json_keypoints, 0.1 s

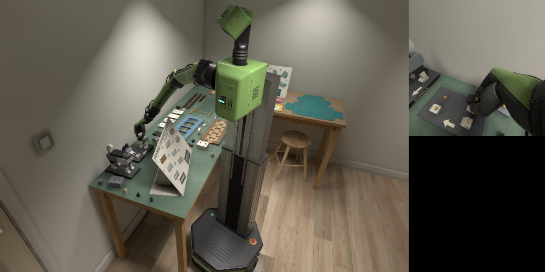R 148 -661 98, 32 25 -91, 33 -93 -15, 7, tips 16 30 124, 16 59 125, 7 45 62, -10 43 56. Base. Camera 962 538 1072, -65 -51 -57, -63 78 2
{"arm": {"points": [109.7, -691.7, 207.4, 143.7, -648.9, 99.8, 152.4, -673.7, 95.9], "thumb": [15.7, 30.4, 124.1], "index": [15.7, 58.8, 125.1], "middle": [6.7, 45.2, 62.3], "ring": [-9.8, 43.3, 55.6]}, "base": [0.0, 0.0, 0.000]}

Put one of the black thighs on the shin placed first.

{"arm": {"points": [110.2, -691.0, 205.2, 145.4, -651.5, 97.0, 151.9, -670.2, 94.1], "thumb": [16.6, 40.1, 121.7], "index": [17.1, 49.1, 122.1], "middle": [6.7, 45.2, 62.2]}, "base": [-0.2, 0.0, 0.001]}
